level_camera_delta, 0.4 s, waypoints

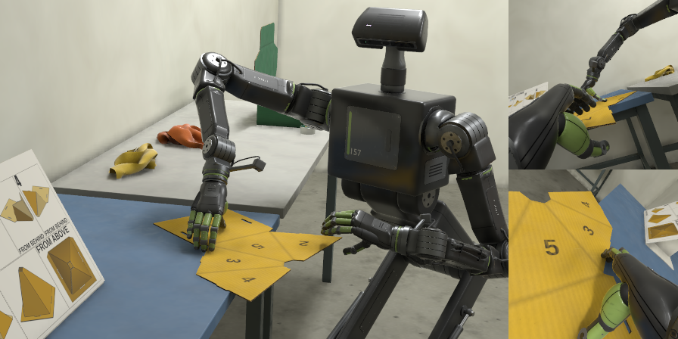R -69 664 1872, 2 100 -2, -16 -1 -99, 96, tips 14 -37 105, 21 130 107, 4 130 108, -13 131 104, -31 125 83. L 216 647 1878, -69 57 45, 63 77 -1, 62, tips 15 -8 124, 21 -85 126, 4 -85 125, -12 -86 122, -27 -88 109. Base. Camera 659, 1 25 97, 100 -3 0

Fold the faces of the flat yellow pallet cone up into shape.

R498505501499500500500t500504504i500499501m500500500r500499500l500500501 L470470520500500500499t500500500i500500500m500501500r500499500l500499500 B500500500
